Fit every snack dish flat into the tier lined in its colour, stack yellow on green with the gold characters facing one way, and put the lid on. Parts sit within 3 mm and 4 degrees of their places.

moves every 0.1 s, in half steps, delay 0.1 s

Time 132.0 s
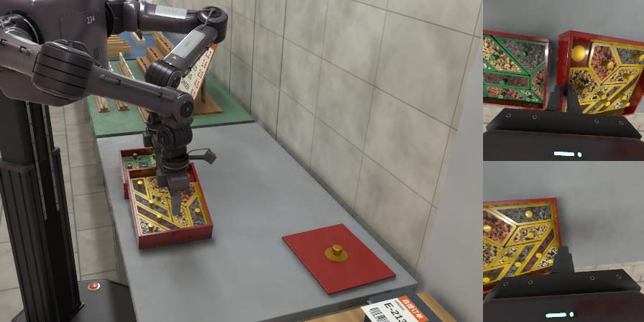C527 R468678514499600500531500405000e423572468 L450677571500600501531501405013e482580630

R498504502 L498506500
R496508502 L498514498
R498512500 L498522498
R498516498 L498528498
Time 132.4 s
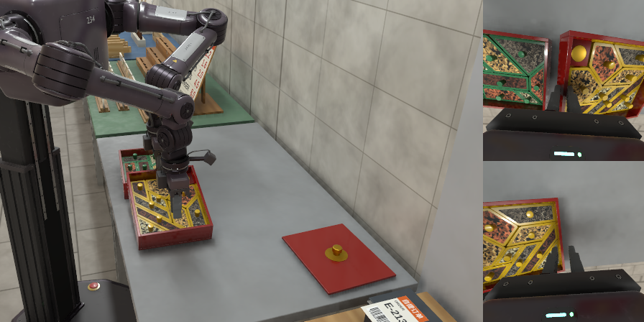C527 R468679514499600500531500405020e423572468 L449681571500600501531501405012e482582630

R498518500 L498530500
R498516500 L498530500
R498514500 L498528500
R498514500 L500524498496500498500
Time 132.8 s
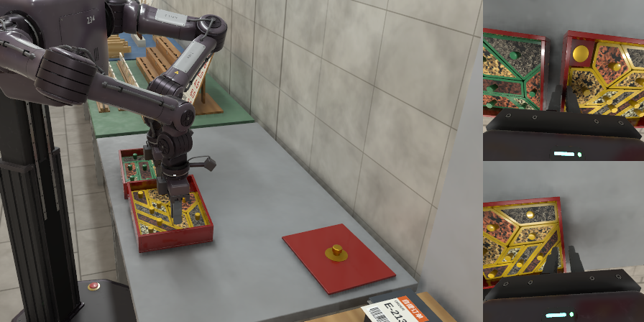C527 R468683514499600500531500405020e424575469 L449689571500600501531501405009e481586629

R498512500 L498518498
R498508500 L498512500
R496504500 L498508498
R496502502 L498504498
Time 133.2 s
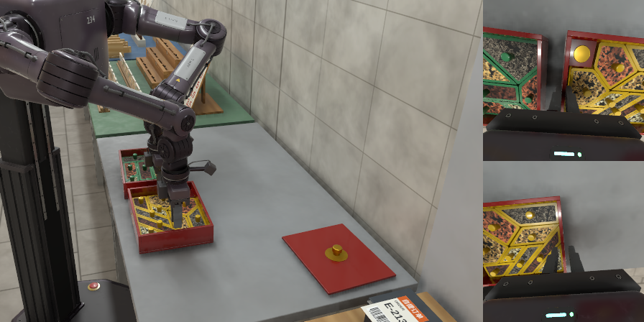C527 R468686514499600500531500405020e424576469 L449694571500600500531500405007e480590629

hold
R498500500 L498496500
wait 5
L498494498
R496498498
hold
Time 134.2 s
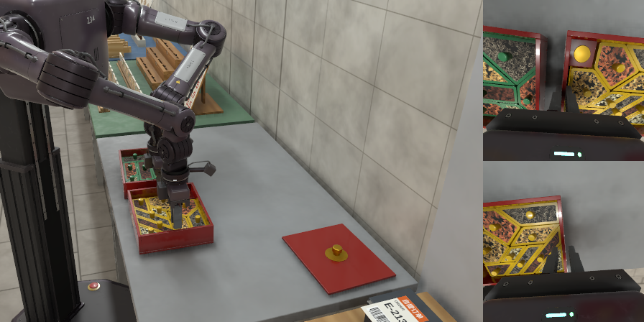C527 R468686514499600500531500405020e424577469 L449694571500600500531500405007e480591629

L498496498
hold
hold
hold
L498502500500500500513
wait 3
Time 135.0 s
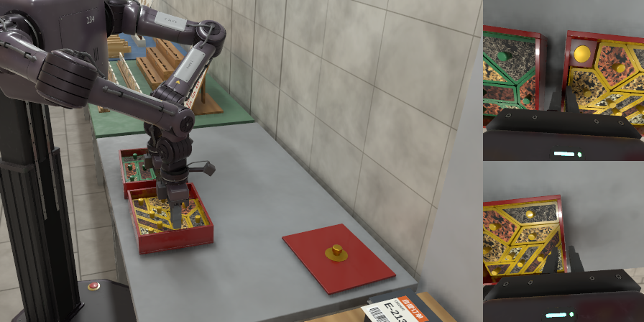C527 R467686514499600500531500405020e424577469 L449694571500600500531500405007e480591628

hold
hold
R496498498 L498496502
R488498483 L498484502
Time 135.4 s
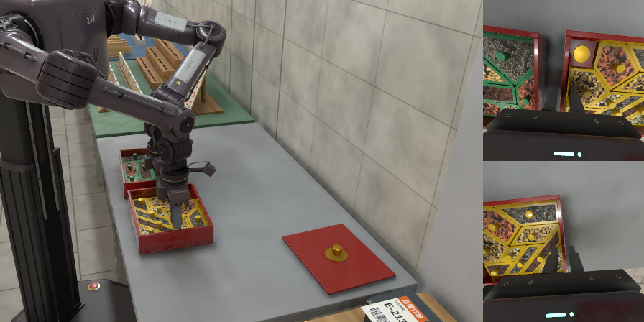C527 R467686514499600500531501405020e424577469 L449695570500600500531500405020e480591628

R478498464 L498472500
R465498440 L498468498e503478496
R456498421 L499472492502500500508
R452498415 L504484479
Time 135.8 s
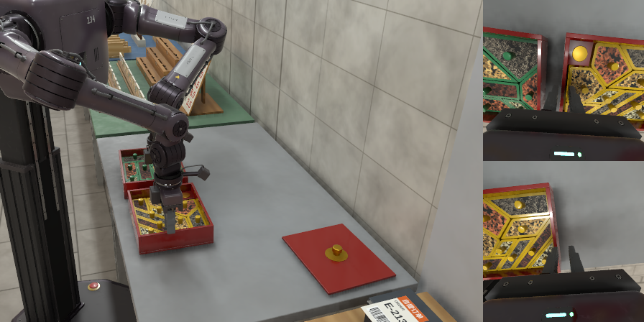C527 R463686506499600500531500405020e418576463 L449690570500600499531499405020e481588629

R452498417 L508496467
R454498419 L511502460
R459498426e433506464 L512504462
R468498447498500500500 L507502473
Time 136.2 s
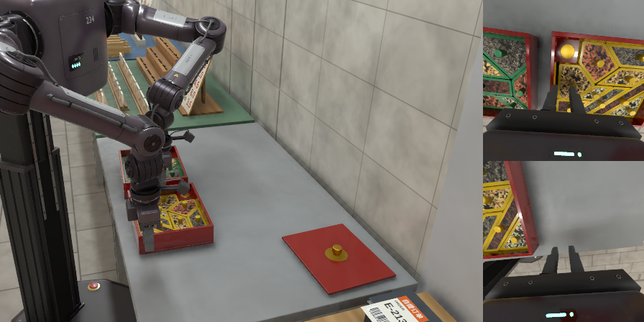C527 R453686487500600501531501405020e403574453 L451688563500600500531500405028e481587623

R479498472 L504500485
R493498491 L502500496
R498498500
hold
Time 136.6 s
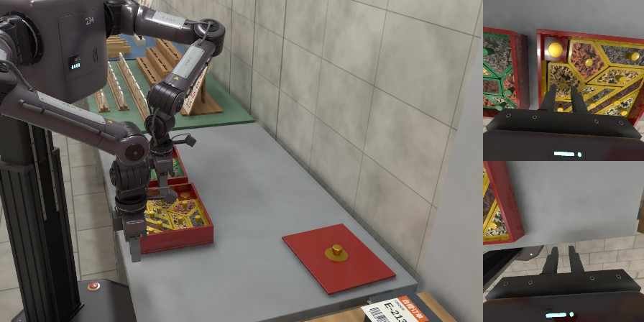C527 R448686479500600500531500405020e395575449 L453689559500600500531500405028e481588619

hold
hold
hold
L498498504
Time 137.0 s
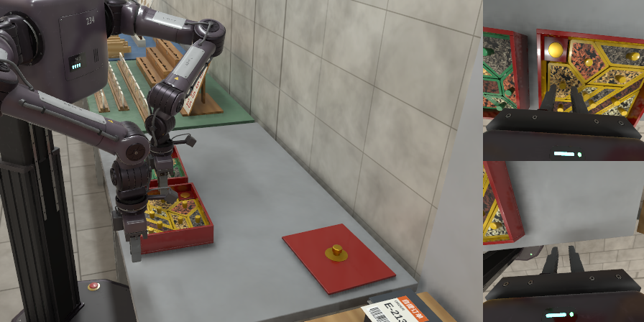C527 R448686479500600500531500405020e395574449 L453689559500600500531500405028e481588619

hold
hold
hold
L500510504
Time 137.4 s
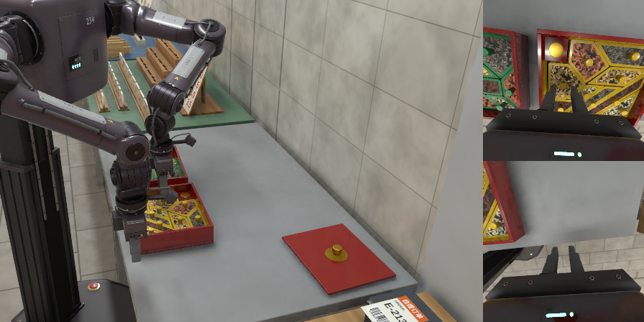C527 R448686479500600500531500405020e395574449 L453689559500600500531500405028e481588619

L500522504
L498526504
L498522502498500500500
L498518502
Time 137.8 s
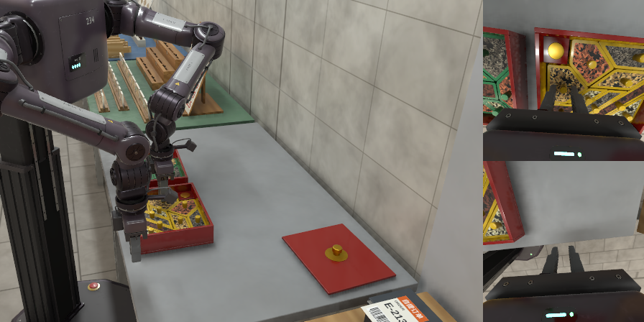C527 R448686479500600500531500405020e395574449 L453694559500600500531500405028e480590619

L498512502
hold
hold
L498500502500500500472
hold
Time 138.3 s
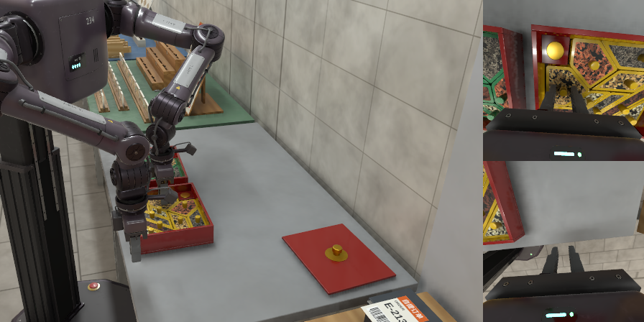C527 R448686479500600500531500405020e395574449 L453696559500600500531500405028e480592619

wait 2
L500498502
hold
L500498504
L499498506
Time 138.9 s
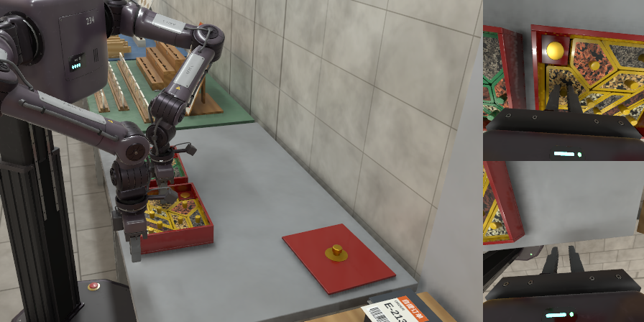C527 R448686479500600500531500405020e395574449 L453696559500600500531500405014e480592619

L499498508500502500500
L497498510
L497498510
hold
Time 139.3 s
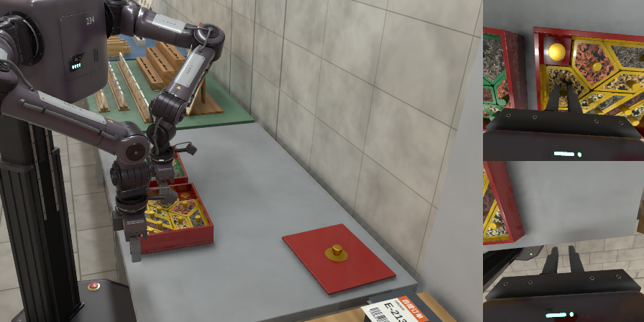C527 R448686479499600500531500405020e395574449 L453696561499600500530500405014e480592620

L498498504500500500510
hold
hold
hold
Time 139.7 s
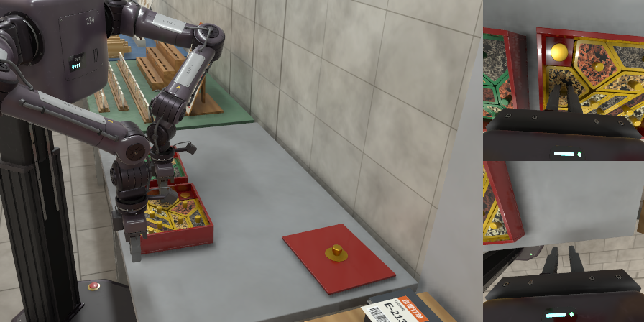C527 R448686479500600500531500405020e395574449 L453696561499600500530500405018e480592621

L498496502
L498484502
L500470502e504478502
L502466500
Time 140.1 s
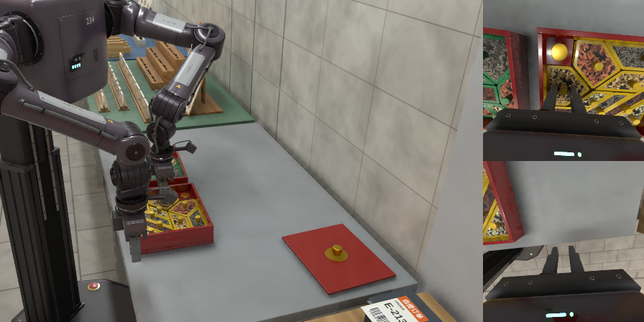C527 R448686479500600500531500405020e395574449 L452694561499600500530500405024e480591621

L505470491500500500504
L518482466
L533494440
L542500427
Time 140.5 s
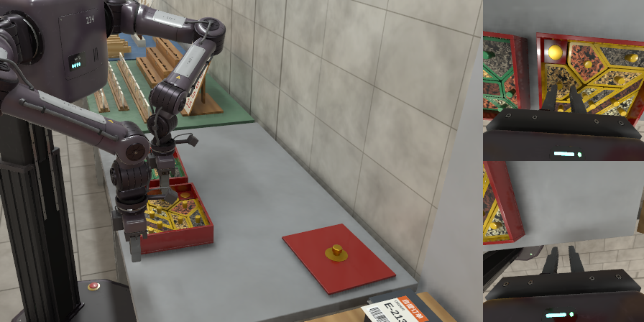C527 R448686479500600500531500405020e395574449 L455688558499600500531500405025e481587619

L543500422500498500500
L541500425
L538500431
L526500451
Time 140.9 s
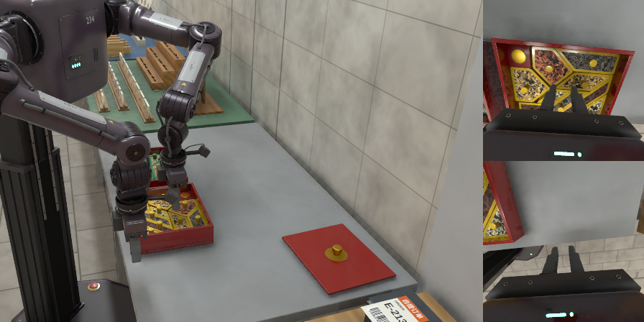C527 R448686479499600500531500405020e395574449 L464689540499600501531501405028e478588605

L515498472
L507498489
L502498500
hold
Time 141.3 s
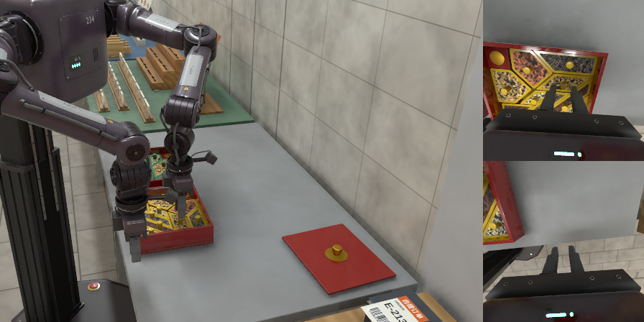C527 R448686479500600500531500405020e395574449 L469689532499600501531501405028e476588599

hold
L498510502
L498522502
L498526502500500498500
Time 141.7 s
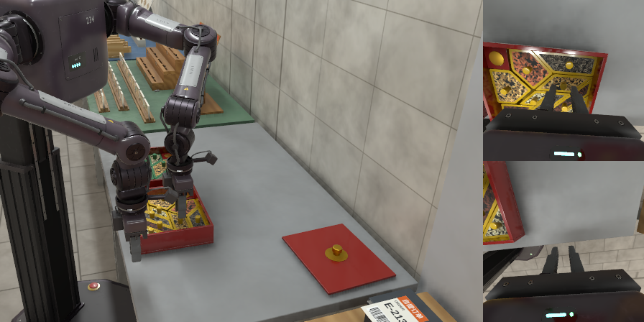C527 R448686479500600500531500405020e395574449 L469690532499600500531501405028e476588599

L498522502
L496516502
L498510502
L500506504
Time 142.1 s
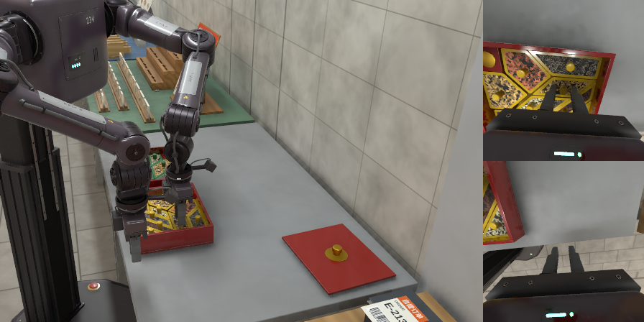C527 R448686479500600500531500405020e395574449 L468695532500600500531500405028e475591597

hold
L498498502
L498498502498500500472
L498498502
